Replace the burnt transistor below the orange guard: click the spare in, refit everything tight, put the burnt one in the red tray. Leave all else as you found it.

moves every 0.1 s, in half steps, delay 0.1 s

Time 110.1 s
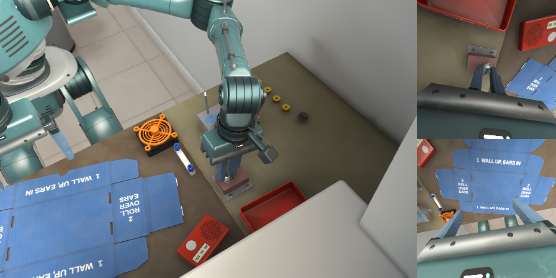C552 R412620334500600500414500450110e341576312 L490663354483598490414480453017e487614433

L473490484503496495500
L461488476508498486500
L458488477510500483500
L458488477509502485500
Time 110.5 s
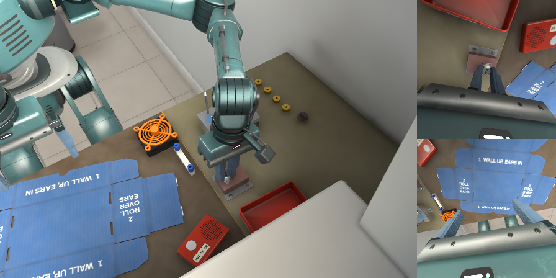C552 R414620335500600500414500449110e342576312 L490663354488599492415485449018e487614431

L458488477507504488500
L456490476506504490500
L455490473506504490500
L455490473505506491500
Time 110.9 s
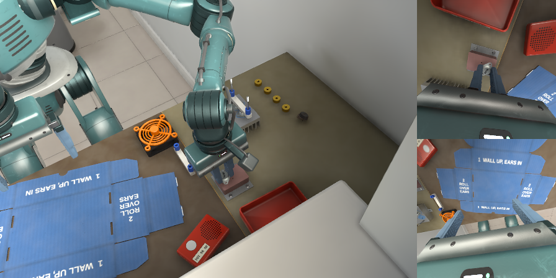C552 R413620335500600499414499450110e342576312 L489662353509599506415511448017e486614424

L455490473499506497500
hold
hold
L483492490497506505500
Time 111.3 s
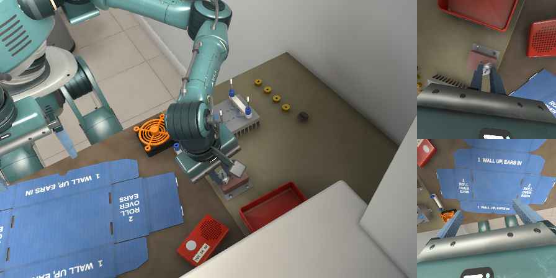C552 R413620335500600499414499450110e341576312 L489662353519597512417522449017e485613420

L507492504499506502500
L521492512494502510500
L530492516488500521500
L532492517484498523500
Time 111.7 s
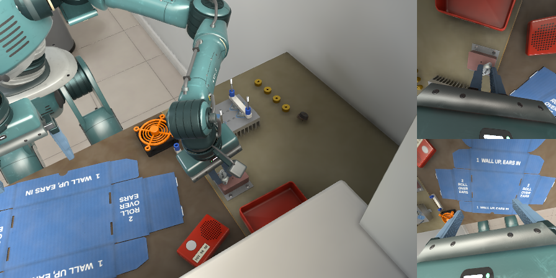C552 R412620334500600500413500450110e341576312 L489662353518598511415521451017e485613422

L532492517485498521500
L532494517489498519500
L532494517489496519500
L534494518490496517500
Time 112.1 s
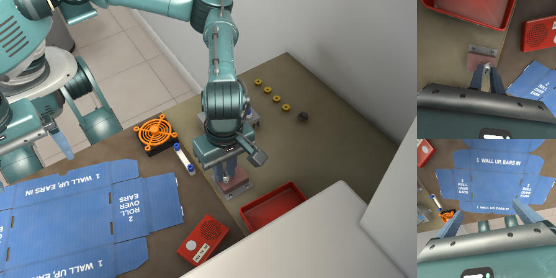C552 R412620334500600500413500450110e341576312 L489662353492600496413491452018e487614430

L534492518490496517500
L534492518494496506500
L532492517500496496500
Le505484510
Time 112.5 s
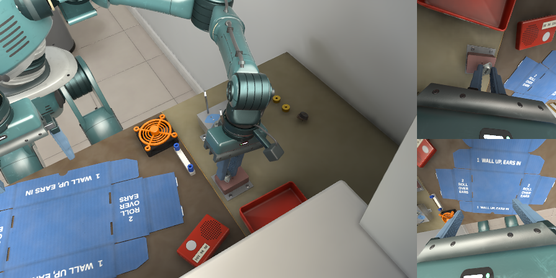C552 R412620334500600500414500450110e341576312 L490662354476596486416472453018e487615434

hold
hold
L512492507501496498500
L495490497500496500500
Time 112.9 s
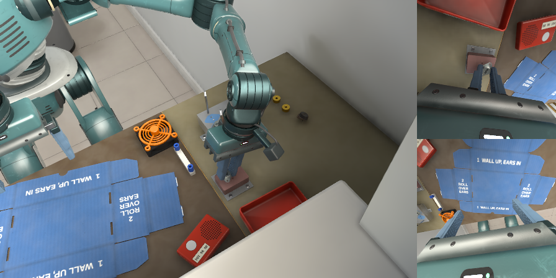C552 R412620334500600500414500450110e341576312 L490662354476596486416472453018e487614434

L486490492503498495500
L481488489507498488500
L475488487508500486500
L472486485508500486500
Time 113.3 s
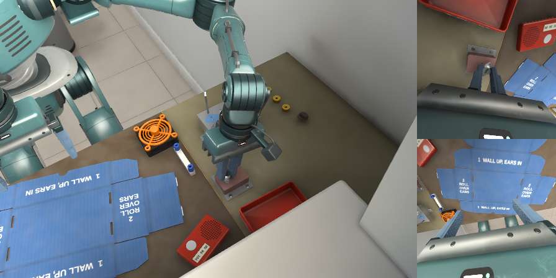C552 R413620335500600500414500450110e342576312 L490662353482598489416479450018e487614433

L469488486512502484500
L469490486514502480500
L468490488513502478500
L466490487514504476500
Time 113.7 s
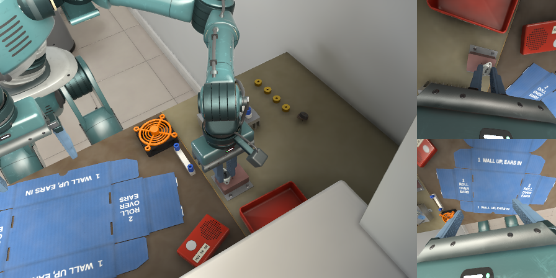C552 R413620335500600500414500450110e342576312 L490661353500600500414500448018e487613427

L466490487516504477500
L466490487514502480500
L468488488506502490500
hold
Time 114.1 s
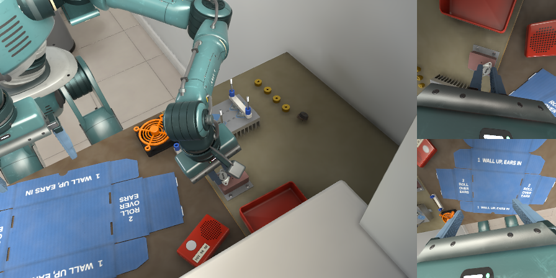C552 R413620334500600500414500450110e341576312 L489661352520597512416524450018e485612419

hold
hold
hold
hold
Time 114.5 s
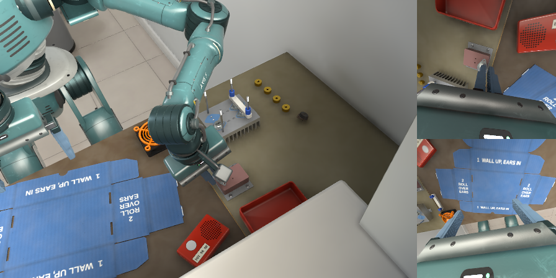C552 R412620334500600500414500450110e341576312 L485659350523597513416526452006e484612417

L500496500
L500490500501500498521
R500500500 L505486503505500491500e501486494
L508488507508500486500e503474490
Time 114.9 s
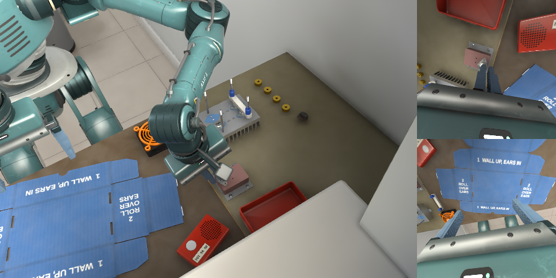C552 R413620334500600500414500450110e341576312 L485659351523596513417527451006e484612417

L506494506506500490500
hold
hold
hold
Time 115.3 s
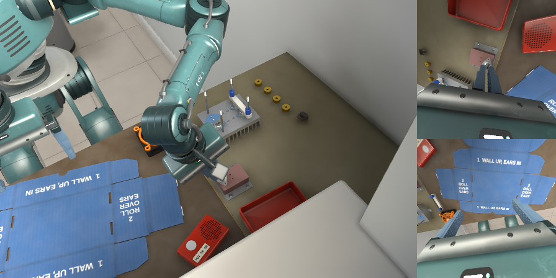C552 R413620334500600500414500450110e341576312 L486657352530594517419534453012e485609416

hold
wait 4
L499500497
hold
hold
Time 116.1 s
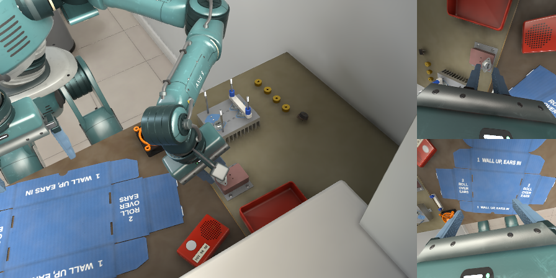C552 R413620334500600500414500450110e341576312 L486657351530594517419534453027e484609415

hold
L498502499510500495497e495488478
L499502497522502490500e488478458
L500502496526502488500e483478450
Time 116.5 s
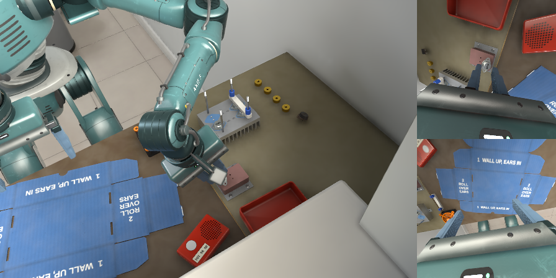C552 R413620335500600500414500450110e341576312 L486657351532592523420539455024e484608413

L499504497526502488500e480480451
L499504497525502489500e479478453
L500504496525502489500e476478451
L500504496526502488500e472484450
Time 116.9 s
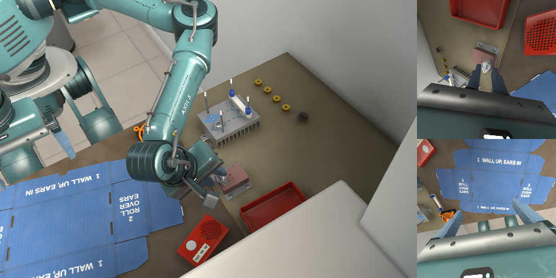C552 R413620334500600500414500450110e341576312 L486658351539584538423552464024e480603402

L498502496525502489500e470490454
L499500497513500494500
L500500500504500498500
hold
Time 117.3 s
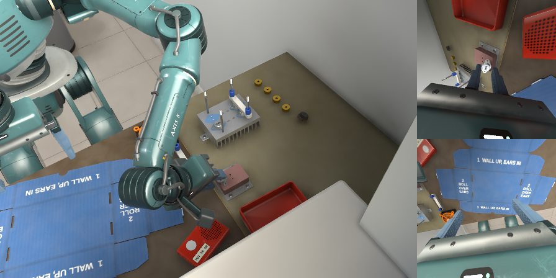C552 R413620334500600500414500450110e341576312 L486658350546573550427563474024e474600394

hold
L503504502e502492501
L506508506e503490502
L506508506e505492508
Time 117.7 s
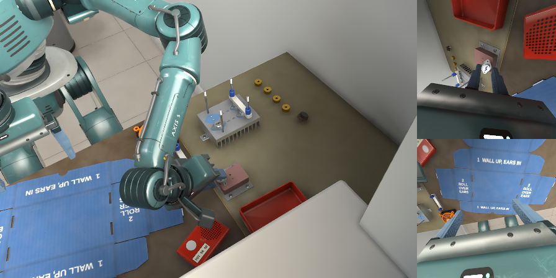C552 R413620334500600500414500450110e341576312 L487659350546573550427563475024e474600393

L504508505499500502500e504494505
L506508506e504494505
L506508506e502490501
hold
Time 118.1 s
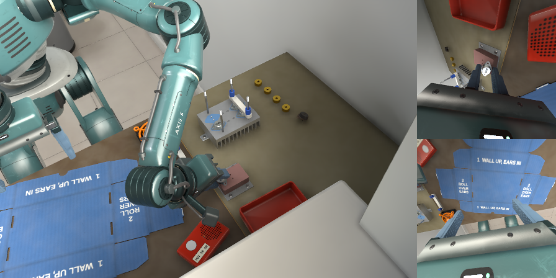C552 R413620334500600500414500450110e341576312 L488661352546574550426563475024e475598394

hold
hold
L500502500500502500484
hold
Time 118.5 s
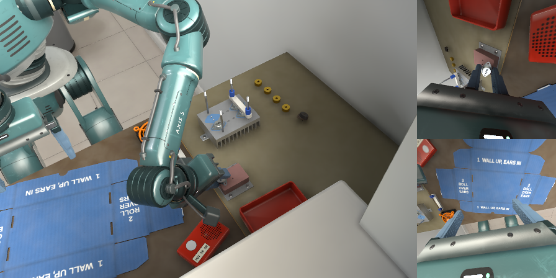C552 R413620334500600500414500450110e341576312 L488661352546574550426563475024e475597394

hold
hold
hold
hold
L502498501497510510500e510486511
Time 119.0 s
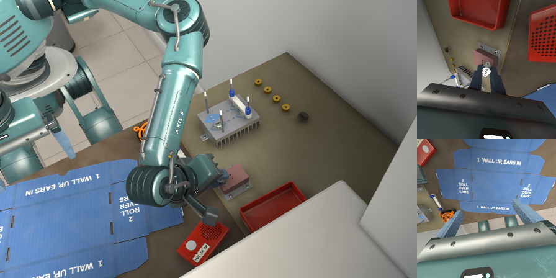C552 R413620334500600500414500450110e341576312 L488661352546574550426563475018e475597394

L502498501493522519500e522472530
L502496501492526521500
L502496501492528521500
L502496501491528518500
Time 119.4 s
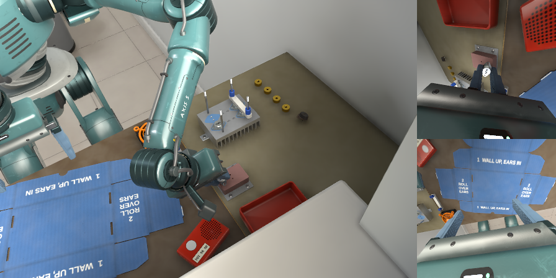C552 R413620334500600500414500450110e341577312 L488661352542582539415551485018e479594399

L503496502490526517500
L503496502490526517500
L503496502490524513500
L502496501494516506500
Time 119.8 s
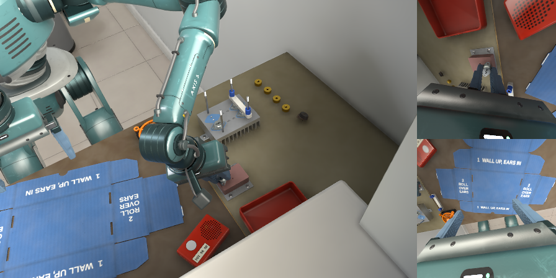C552 R413620334500600500414500450110e341577312 L488661352536590523407537500018e484592409

hold
hold
L508496502498500503500
L515496502495500509500
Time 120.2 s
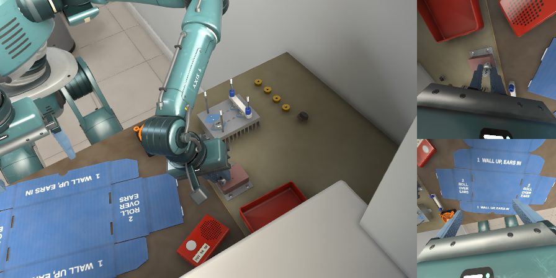C552 R413620334500600500414500450110e341577312 L488661352534592520406534504018e485592412

L521496503492498509500
L525496506491498507500
L525496506491500507500
L525496506493500508500
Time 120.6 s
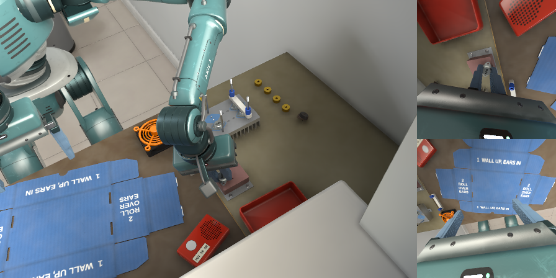C552 R412620334500600500414500450110e341577312 L489661352523596514403523502017e487593417

L525496506494498506500
L525494506493498503500
L523494504496498500500
hold
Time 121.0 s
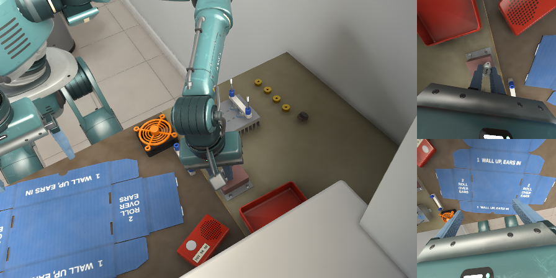C552 R412620334500600500414500450110e341577312 L489661353514599508401513502018e488593421

hold
L526490504496496500500
L527488505491496507500
L529486506490498508500
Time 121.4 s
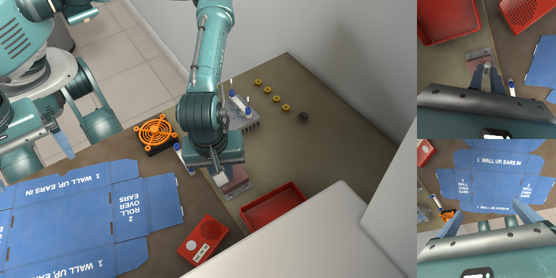C552 R412620334500600500414500450110e341577312 L489661353511599507401511501018e489594423

L529486506491498507500
L530486504493496508500
L514494504493498512500
L502502501491500515500
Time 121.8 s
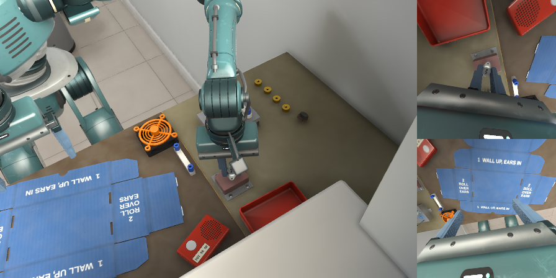C552 R413620335500600500414500450110e342577312 L493659354501600499400501499018e490594428

L500500500491500515500
L502500501495500509500
L500500500
hold
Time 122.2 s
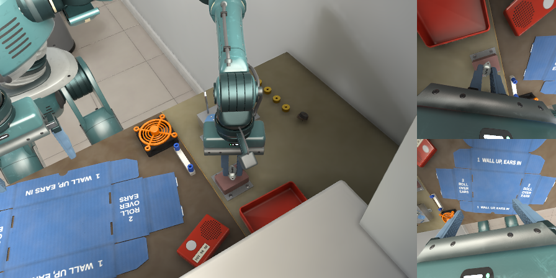C552 R413620335500600500414500450110e341577312 L493659354492600494400492500017e490595431

hold
L500500500501514498500
L500500500501530498500
L499500502499534497500
